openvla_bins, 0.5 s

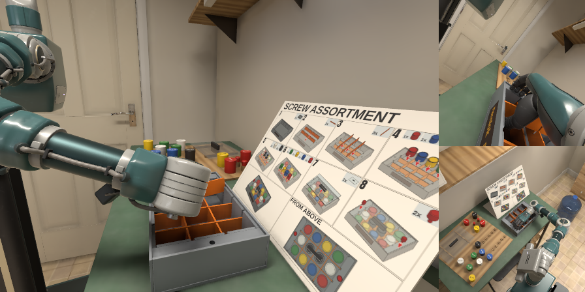R -133 109 501, -20 66 72, -26 -75 61, 69, tips 15 2 124, 21 86 125, 4 87 125, -13 83 122, -27 85 109. Base. Camera 1162, 3 -97 -25

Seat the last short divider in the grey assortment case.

131 122 117 140 127 132 187 128 130 128 128 130 128 128 128 128 128 133 128 128 133 128 128 128 128
